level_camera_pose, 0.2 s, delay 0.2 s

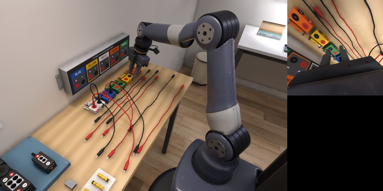R -19 523 765, -24 97 -4, 61 13 -78, 30. Base. Camera 625, 4 66 75, 100 -7 0
R495631441476597496561513422030 B500500500

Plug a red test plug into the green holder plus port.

R506631449495599515570514430030
